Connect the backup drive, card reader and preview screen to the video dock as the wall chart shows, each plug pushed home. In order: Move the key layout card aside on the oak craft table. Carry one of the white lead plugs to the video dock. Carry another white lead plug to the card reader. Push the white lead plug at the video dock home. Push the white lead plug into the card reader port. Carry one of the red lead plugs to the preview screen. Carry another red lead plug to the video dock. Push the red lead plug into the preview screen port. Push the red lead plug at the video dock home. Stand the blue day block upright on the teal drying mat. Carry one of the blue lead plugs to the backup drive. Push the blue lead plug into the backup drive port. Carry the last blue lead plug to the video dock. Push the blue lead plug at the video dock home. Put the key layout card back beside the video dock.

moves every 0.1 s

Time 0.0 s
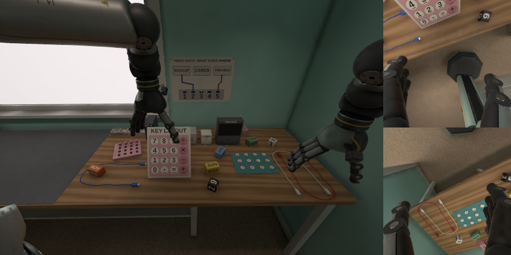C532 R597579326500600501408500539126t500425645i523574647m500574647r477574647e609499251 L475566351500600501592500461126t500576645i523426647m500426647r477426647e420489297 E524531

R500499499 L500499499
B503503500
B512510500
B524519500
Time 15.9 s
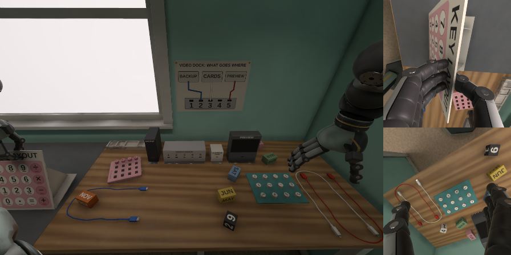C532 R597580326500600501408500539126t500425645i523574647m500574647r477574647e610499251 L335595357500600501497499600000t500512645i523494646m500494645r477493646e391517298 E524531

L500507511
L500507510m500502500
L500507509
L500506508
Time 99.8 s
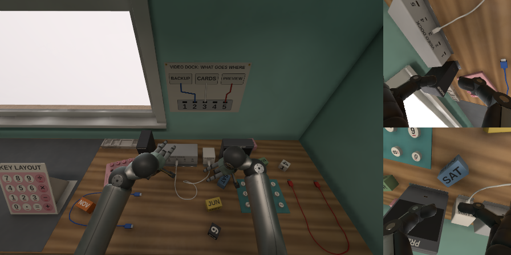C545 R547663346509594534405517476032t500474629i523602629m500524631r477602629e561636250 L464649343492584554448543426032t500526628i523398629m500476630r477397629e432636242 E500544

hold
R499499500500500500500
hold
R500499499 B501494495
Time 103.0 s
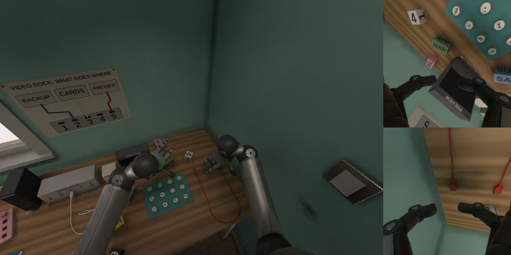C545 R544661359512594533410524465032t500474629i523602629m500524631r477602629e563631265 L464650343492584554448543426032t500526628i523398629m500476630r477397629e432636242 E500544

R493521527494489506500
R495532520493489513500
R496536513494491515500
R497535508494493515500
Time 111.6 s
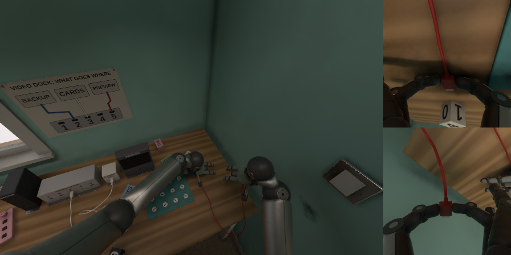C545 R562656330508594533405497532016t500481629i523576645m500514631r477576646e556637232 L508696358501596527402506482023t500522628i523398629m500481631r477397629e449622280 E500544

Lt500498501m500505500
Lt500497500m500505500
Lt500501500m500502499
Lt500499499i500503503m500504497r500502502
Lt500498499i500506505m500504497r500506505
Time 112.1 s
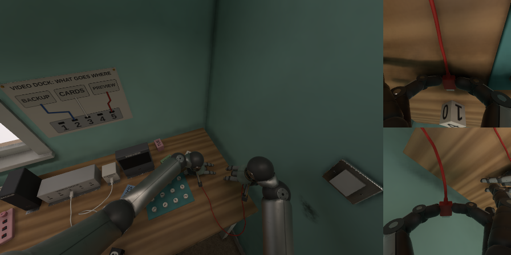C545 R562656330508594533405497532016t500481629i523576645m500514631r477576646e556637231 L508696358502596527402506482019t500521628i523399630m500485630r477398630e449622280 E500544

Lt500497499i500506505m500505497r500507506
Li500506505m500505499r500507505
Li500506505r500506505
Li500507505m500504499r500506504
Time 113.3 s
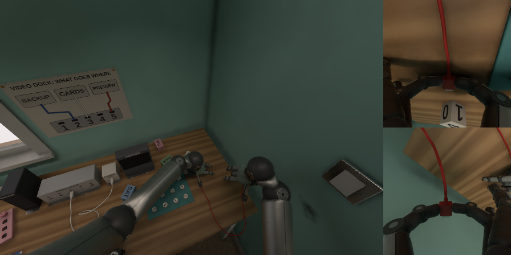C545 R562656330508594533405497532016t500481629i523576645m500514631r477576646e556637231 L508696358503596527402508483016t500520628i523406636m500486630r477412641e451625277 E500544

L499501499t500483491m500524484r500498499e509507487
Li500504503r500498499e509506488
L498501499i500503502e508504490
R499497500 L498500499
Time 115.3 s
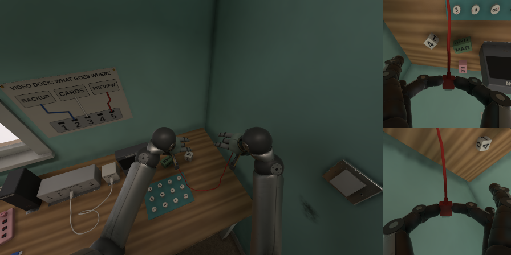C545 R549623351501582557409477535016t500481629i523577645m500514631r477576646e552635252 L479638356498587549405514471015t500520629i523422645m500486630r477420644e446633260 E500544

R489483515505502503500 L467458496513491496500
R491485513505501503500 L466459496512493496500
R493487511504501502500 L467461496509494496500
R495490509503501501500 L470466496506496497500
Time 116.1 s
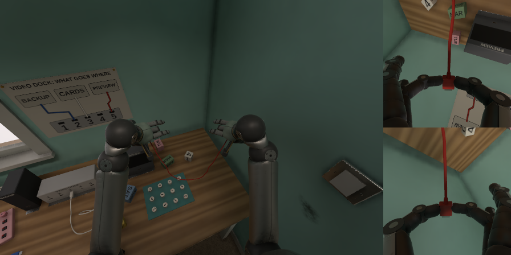C545 R544615360499578563411471535016t500481629i523577645m500514631r477576646e555632261 L458613354499576565411529465015t500520629i523422645m500486630r477423645e446634255 E500544

Lt500491495i500503501m500513493r500503501e497499502
Lt500492496m500511495r500502501
Li500501500r500499500
Li500499499
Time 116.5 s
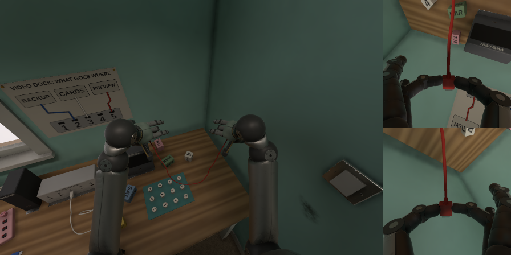C545 R544615360499578563411470535016t500481629i523577645m500514631r477576646e554632261 L458613354499576565411529464016t500520629i523425646m500486631r477424646e446634256 E500544

hold
hold
hold
hold
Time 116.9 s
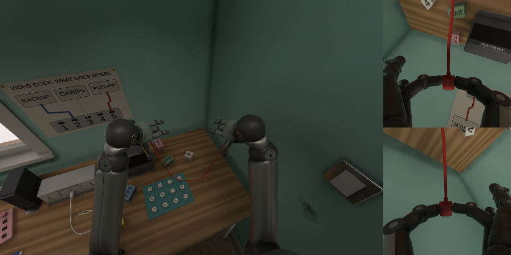C545 R544615360499578563411471535016t500481629i523577645m500514631r477576646e555632261 L458613354499576565411529464016t500520629i523424645m500486631r477423646e446634256 E500544

hold
hold
hold
hold
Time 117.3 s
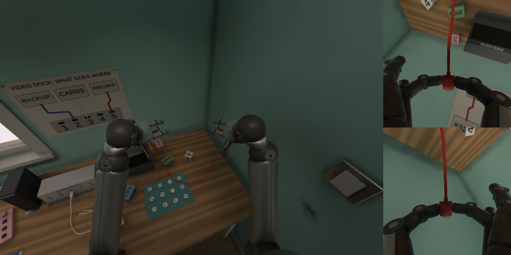C545 R544615360499578563411471535016t500481629i523577645m500514631r477576646e555632261 L458613354499576565411529464016t500520629i523424645m500486631r477423646e446634256 E500544

hold
hold
hold
hold
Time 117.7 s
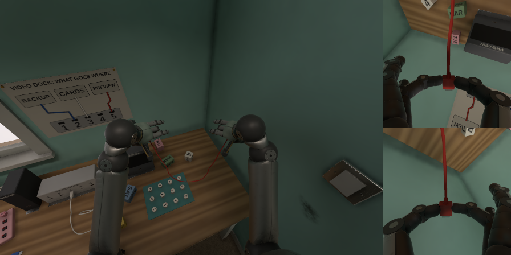C545 R544615360499578563411471535016t500481629i523577645m500514631r477576646e555632261 L458613354499576565411529464016t500520629i523424645m500486631r477423646e446634256 E500544

hold
hold
hold
B499504506
B497513519
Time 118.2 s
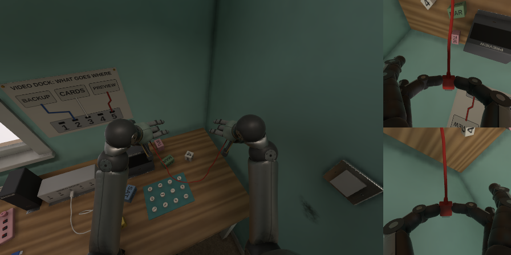C545 R544615360499578563411470535016t500481629i523577645m500514631r477576646e554632261 L458613354498576565411529464016t500520629i523423645m500486631r477423646e445634255 E500544

B494524535
B491534548
B488541559
B487545566
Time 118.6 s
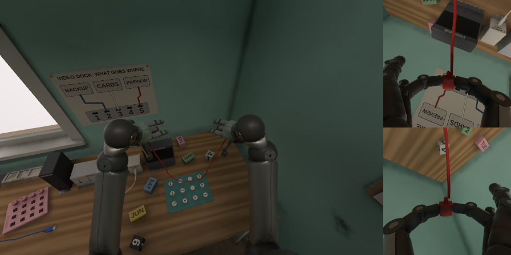C545 R543615359499578563411470535016t500481629i523577645m500514631r477576646e554632261 L457614354498576565411529464016t500520629i523423645m500486631r477423646e445634255 E500544

B486546568
B487544565
B489538556
B491531545
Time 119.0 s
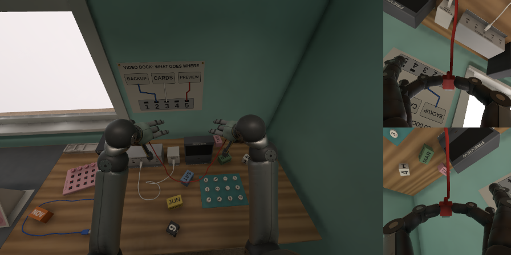C545 R544615359499578563411471535016t500481629i523577645m500514631r477576646e556632261 L458613354499576565411529465016t500520629i523423645m500486631r477423646e447634256 E500544

B495520529
B498509514
hold
hold
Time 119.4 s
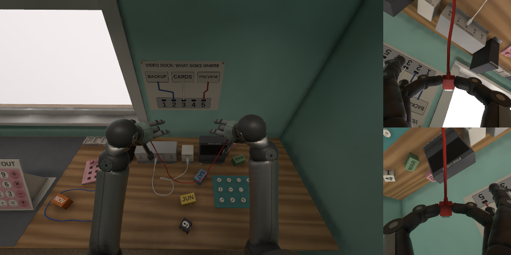C545 R545615360499578563411471536016t500481629i523577645m500514631r477576646e556632261 L459613354499576565411529465016t500520629i523423645m500486631r477423646e447634256 E500544

hold
hold
hold
hold
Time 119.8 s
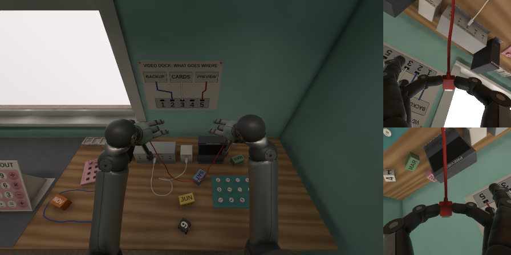C545 R544615360499578563411471535016t500481629i523577645m500514631r477576646e554632261 L458613354499576565411529464016t500520629i523423645m500486631r477423646e445634256 E500544

hold
hold
hold
hold
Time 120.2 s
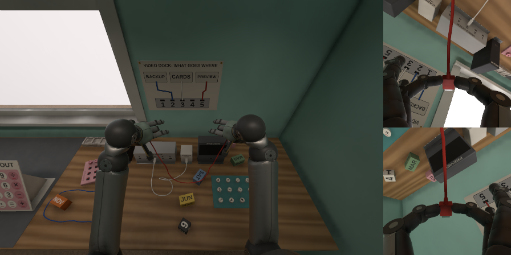C545 R544615360499578563411471535016t500481629i523577645m500514631r477576646e554632261 L458613354499576565411529464016t500520629i523423645m500486631r477423646e445634256 E500544

hold
hold
hold
hold
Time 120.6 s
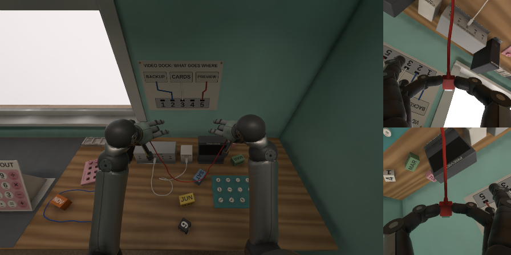C545 R544615360499578563411471535016t500481629i523577645m500514631r477576646e555632261 L458613354499576565411529464016t500520629i523423645m500486631r477423646e446634256 E500544

hold
hold
hold
R498505500499498498500 L501502498
R496512502497496495500 L502504497499500500500
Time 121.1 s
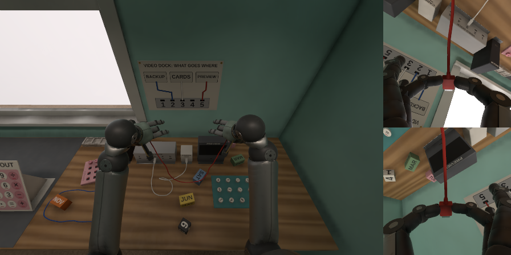C545 R544616360499578562410472535016t500481629i523577645m500514631r477576646e555632261 L458614354499576565411529464016t500520629i523423645m500486631r477423646e445634255 E500544

R494522505495492491500 L503508496498501501500
R491531507493488488500 L505511496498501501500
R489539508490485486500 L506515495497501501500
R487545507487483486500t500509495i500501500r500501499 L507519493497501501500
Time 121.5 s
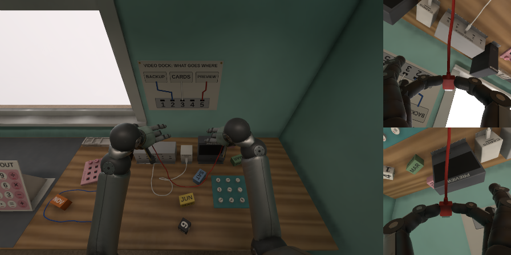C545 R540630363504584553403491521016t500481629i523577645m500514631r477576646e560632264 L460619352498578562410526465016t500520629i523423645m500486631r477423646e444635253 E500544

R488548505487483488500 L508523492496501501500
R489550502487484492500t500510494m500486493 L509525490495501501500
R491551500488486496500t500512493m500483491 L510526490495501501500
R493551498490489500500t500513492m500481489 L510527491495501501500
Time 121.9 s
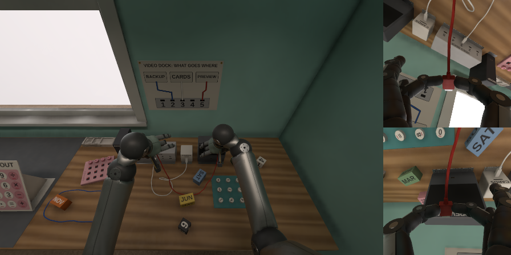C545 R535652364505593537400507497016t500481628i523578645m500514631r477577645e560630266 L464630349497582557409522464016t500520629i523423645m500486631r477423646e440636248 E500544

R495552496491493503500t500515491m500479487 L510524491496502501500
R497549496492496505500t500516490m500477485 L508520492496502501500
R498544496494497505500 L506516494497501501500
R498536497495497504500t500517490m500475485 L505512495498501500500
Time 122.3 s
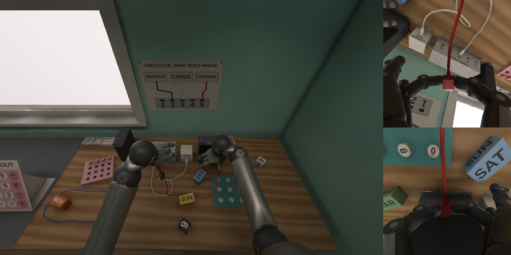C545 R533675363497597525401500488015t500481628i523578645m500514631r477577645e561631266 L467640346497585552408519464016t500520629i523423645m500486631r477423646e437636245 E500544

R499526497496498503500t500517489 L504509496498501500500
R499515498498499503500 L502505497
R500508497499499501500 L501502498
R499506497
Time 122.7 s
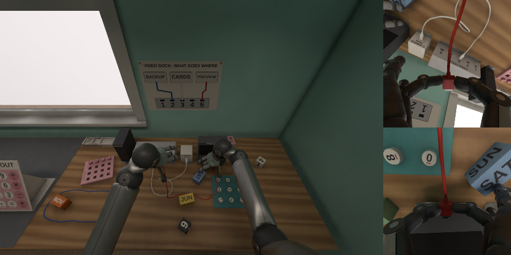C545 R533682363492597521401495486015t500481629i523581643m500514631r477577645e560630267 L468643345498586551408518465016t500520629i523423645m500486631r477423646e437636245 E500544

hold
hold
hold
hold
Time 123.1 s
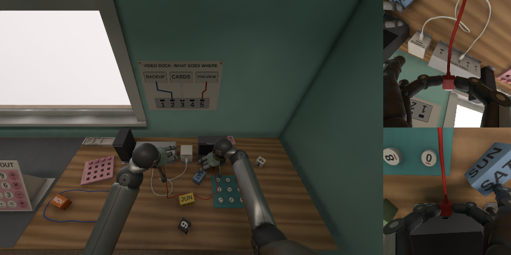C545 R533682363491597521401494486015t500481629i523581643m500514631r477577645e560630267 L468643345498586551408518465016t500520629i523423645m500486631r477423646e437636244 E500544

L499499499
hold
hold
L499499500
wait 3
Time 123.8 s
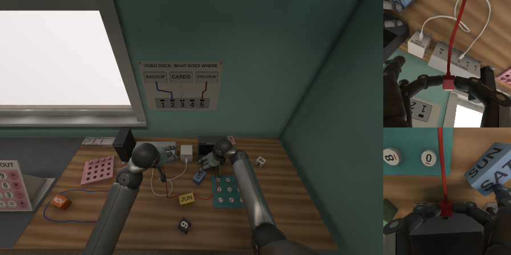C545 R533682363491597521401494486015t500481629i523581643m500514631r477577645e560630267 L468643345498586551408518465016t500520629i523423645m500486631r477423646e437636244 E500544

R498506499
R499508502
R500512505501499496500
R500515508
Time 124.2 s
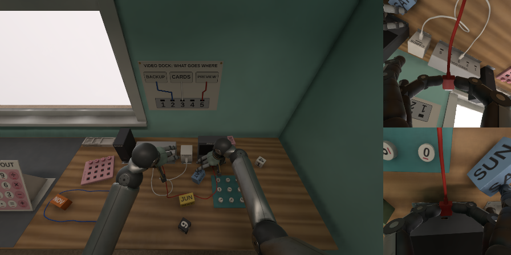C545 R532684366490597521401493486015t500481629i523591638m500514631r477577645e561629270 L468643345498586551408518465016t500520629i523423645m500486631r477423646e437636245 E500544

R500516508501499496500i500493504m500475484
R502514507i500493504
R503509504i500493505
R503503503i500493504
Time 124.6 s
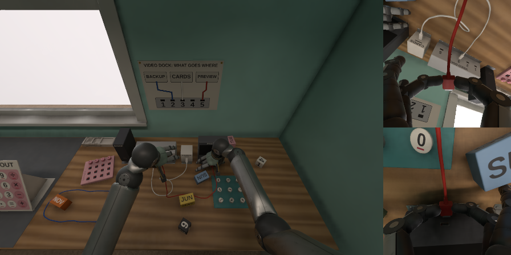C545 R532689368492598520401495485015t500481629i523588639m500514631r477577645e564627273 L468643345498586551408518465016t500520629i523423645m500486631r477423646e437636244 E500544

R501497502t500516490i500493504m500477486
R500497500502499498500t500512492m500482490r500498501
Rt500509495i500493504m500488494r500497501
Ri500494503r500499501 L500500499
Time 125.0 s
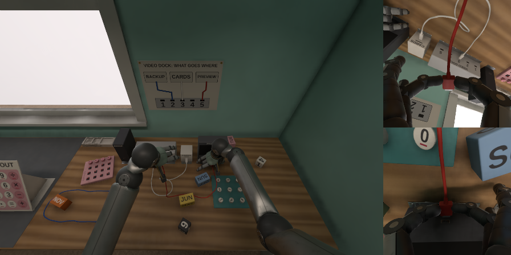C545 R533688369494597522401497484015t500481629i523581643m500514631r477576646e565627274 L468643345498586551408518465016t500520629i523423645m500486631r477423646e437636244 E500544

Ri500495503
Rr500501500
hold
R499499498
hold
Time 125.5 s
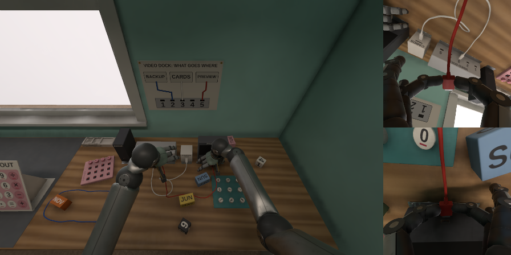C545 R532688369494597522401497484016t500481629i523577646m500514631r477576646e565627273 L468643345498586551408518465016t500520629i523423645m500486631r477423646e437636244 E500544

hold
hold
R500499501
R501499502
R501498502
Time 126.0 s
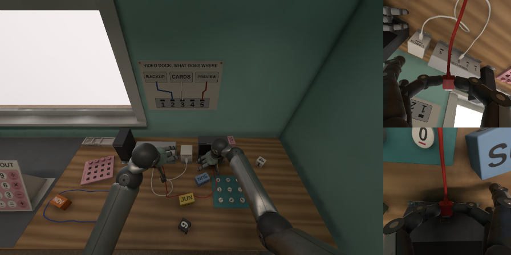C545 R532688370494597522401497484016t500481629i523577646m500514631r477576646e565627274 L468643345498586551408518465016t500520629i523423645m500486631r477423646e437636244 E500544

R501498501
hold
R500499500
hold
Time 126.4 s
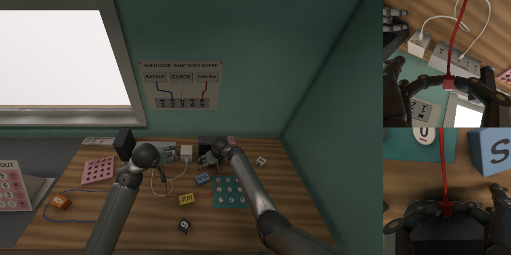C545 R532688370494597522401497484016t500481629i523577646m500514631r477576646e565627274 L468643345498586551408518465016t500520629i523423645m500486631r477423646e437636244 E500544

hold
R500499500
R500498501
R500498502
R501498502
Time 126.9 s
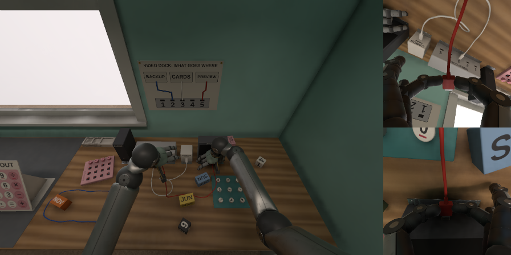C545 R532688371494597522401497484016t500481629i523577646m500514631r477576646e565626275 L468643345498586551408518465016t500520629i523423645m500486631r477423646e437636244 E500544

R500499502
R500499503
R500499504i500501499m500486493r500501499
R500499504t500511494m500483491
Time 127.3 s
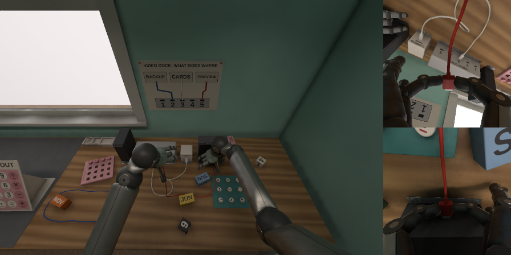C545 R533688372494597522401498484016t500481629i523577646m500514631r477576646e565625277 L468643345498586551408518465016t500520629i523423645m500486631r477423646e437636244 E500544

R499499505t500513493m500481489
R499499506t500514492m500479487
R498498506t500515491m500477486
R498498506t500517489m500475483
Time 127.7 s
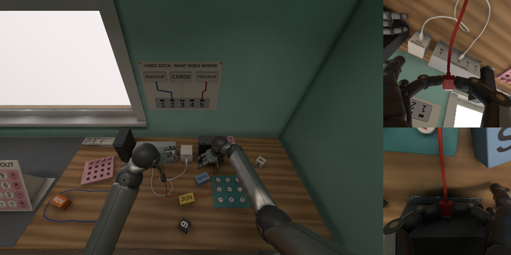C545 R533688373494597522401498484015t500481628i523578645m500514631r477577645e565625278 L468643345498586551408518465016t500520629i523423645m500486631r477423646e437636245 E500544

R498498506500500501500t500517490
R498498506
R498498506
R498498507
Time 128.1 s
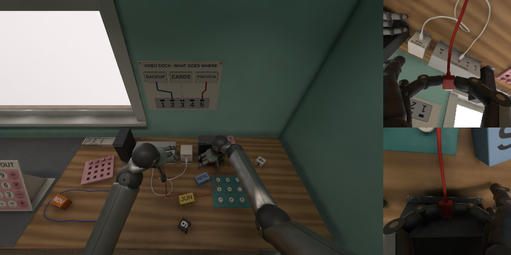C545 R533688374494597521401497484015t500481628i523578645m500514631r477577645e565624279 L468643345498586551408518465016t500520629i523423645m500486631r477423646e437636245 E500544

hold
Rt500516491m500474482
R497498505
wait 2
R497498506
R497498507
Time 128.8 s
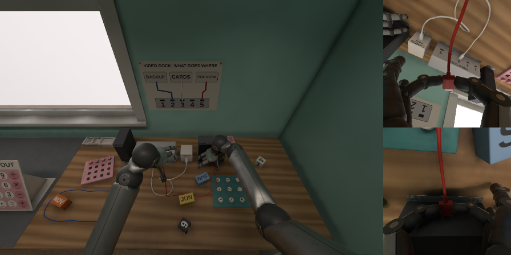C545 R533688374494598521401497484015t500481628i523578645m500514631r477577645e564624280 L468643346498586551408518465016t500520629i523423645m500486631r477423646e437636245 E500544

hold
R497498508
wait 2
R497498509
R497497509
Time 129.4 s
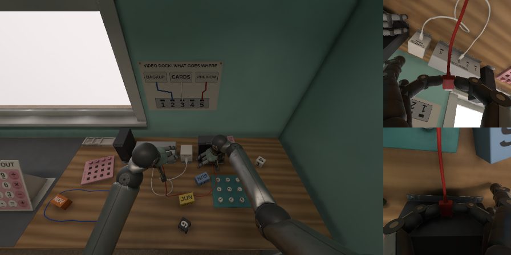C545 R533688375494598521401497484015t500481628i523578645m500514631r477578645e564624281 L468643346498586551408518465016t500520629i523423645m500486631r477423646e437636246 E500544

R497497510
hold
hold
R497497511
hold
R496496512
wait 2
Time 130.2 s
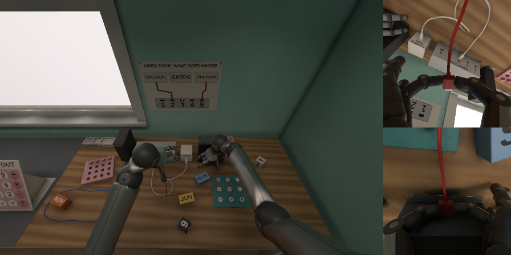C545 R532688376494598521401497483015t500481628i523578645m500514631r477578645e564623281 L468643346498586551408518465016t500520629i523423645m500486631r477423646e437636246 E500544

R497498508t500508496m500486492
R498499503500501500500t500499500m500499500 Lt500491495i500499500m500511495
R499500501m500500501
R499500499t500499500m500501500
